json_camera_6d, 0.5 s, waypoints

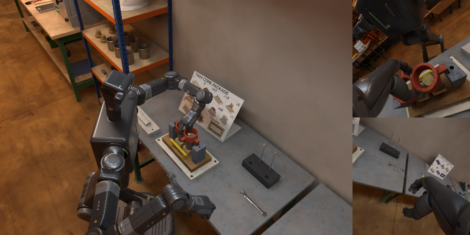R 89 373 1088, 1 72 69, 96 -21 21, 50, tips 15 14 124, 23 79 126, 6 80 126, -10 40 66, -22 39 59. L 57 67 1563, 0 72 69, 78 -43 45, 43, tips 16 -19 124, 23 -74 126, 6 -80 126, -10 -43 56, -22 -42 50. Base. Camera 2185, 0 -72 -69
{"right": {"position": [0.089, 0.373, 1.088], "rotation": [-0.294, -0.659, 0.692, 0.956, -0.207, 0.209], "gripper": 0.050, "thumb": [0.015, 0.014, 0.124], "index": [0.023, 0.079, 0.126], "middle": [0.006, 0.080, 0.126], "ring": [-0.010, 0.040, 0.066], "little": [-0.022, 0.039, 0.059]}, "left": {"position": [0.057, 0.067, 1.563], "rotation": [-0.624, -0.537, 0.568, 0.781, -0.432, 0.451], "gripper": 0.043, "thumb": [0.016, -0.019, 0.124], "index": [0.023, -0.074, 0.126], "middle": [0.006, -0.080, 0.126], "ring": [-0.010, -0.043, 0.056], "little": [-0.022, -0.042, 0.050]}, "base": [0.000, 0.000, 0.000]}

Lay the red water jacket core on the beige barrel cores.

{"right": {"position": [0.089, 0.373, 1.088], "rotation": [-0.294, -0.659, 0.692, 0.956, -0.206, 0.210], "gripper": 0.050, "thumb": [0.015, 0.014, 0.125], "index": [0.023, 0.079, 0.126], "middle": [0.006, 0.080, 0.126], "ring": [-0.010, 0.040, 0.065], "little": [-0.021, 0.040, 0.060]}, "left": {"position": [0.056, 0.075, 1.572], "rotation": [-0.624, -0.537, 0.568, 0.781, -0.432, 0.450], "gripper": 0.028, "thumb": [0.017, -0.035, 0.121], "index": [0.024, -0.066, 0.124], "middle": [0.005, -0.072, 0.124], "ring": [-0.010, -0.043, 0.056], "little": [-0.021, -0.041, 0.051]}, "base": [0.000, 0.000, 0.000]}
